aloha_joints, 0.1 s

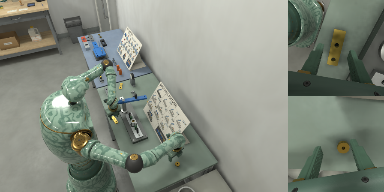R joints 111 51 -112 70 -107 96 -119, 575 -410 75, -1 0 -100, 96 29 -1, 52. L joints 115 18 -115 128 119 -86 50, 322 85 43, -3 15 -99, 99 17 -1, 46. Torso joints 281. Base. Camera 182 -898 1252, 26 65 -71, 92 -39 -2
[2.016, 0.315, -2.009, 2.240, 2.085, -1.509, 0.877, 0.42, 1.930, 0.889, -1.955, 1.230, -1.876, 1.671, -2.070, 0.47, 0.281, 0.000, 0.000, 0.000]

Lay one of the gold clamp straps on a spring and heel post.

[2.016, 0.316, -2.008, 2.242, 2.084, -1.508, 0.877, 0.42, 1.851, 0.838, -1.951, 1.047, -1.837, 1.620, -2.230, 0.47, 0.281, 0.000, 0.000, 0.000]
